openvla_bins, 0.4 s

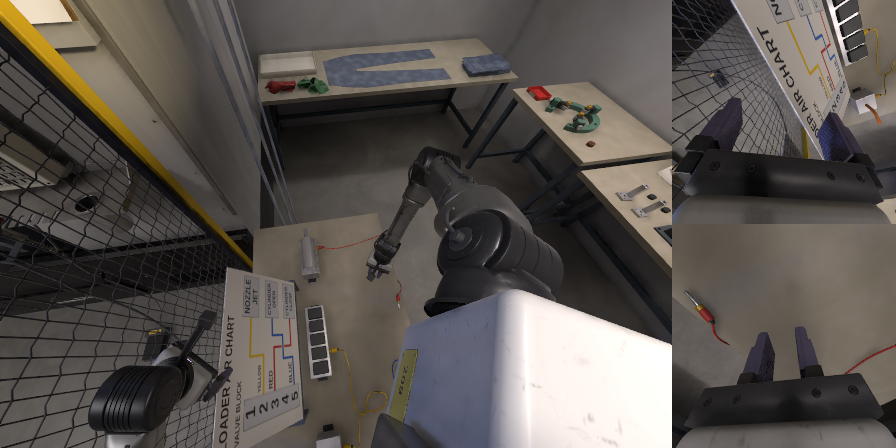R 164 202 946, -15 68 71, -92 -35 14, 29. L -279 295 474, -4 33 94, 85 51 -14, 94. Base. Camera 1024, 0 -50 -87

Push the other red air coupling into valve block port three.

172 160 125 125 105 77 78 128 128 128 128 128 128 255 128 128 128
